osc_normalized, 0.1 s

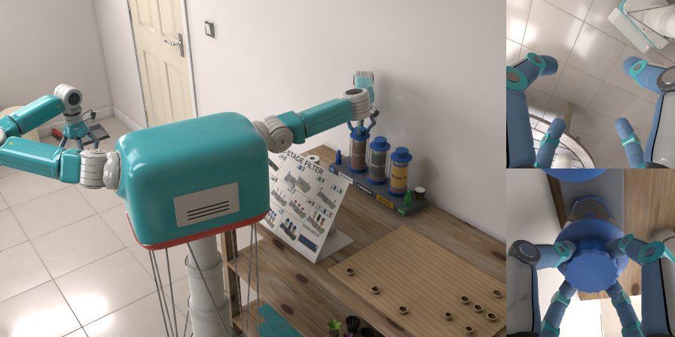R 285 -767 220, 0 0 -100, 64 77 0, 41, tips 0 -27 122, 28 0 122, 0 27 122, -26 0 122. L 355 294 346, 0 0 -100, -9 -100 0, 80, tips 0 46 123, 47 0 123, 0 -47 123, -46 0 123. Base. Camera -1408 338 1259, 80 -30 -52, -38 -92 -5

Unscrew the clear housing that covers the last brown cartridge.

[0.000, 0.000, 0.000, -0.004, -0.002, 0.303, 0.59, 0.000, -0.008, 0.008, 0.000, 0.000, 0.000, 0.000, 0.000, 0.000, 0.000, 0.000, 0.000, 0.000, 0.000, 0.000, 0.000, 0.000, 0.000, -0.26, 0.000, 0.000, 0.000, 0.000, 0.000, 0.000, 0.000, 0.000, 0.000, 0.000, 0.000, 0.000, 0.000, 0.000, 0.000]
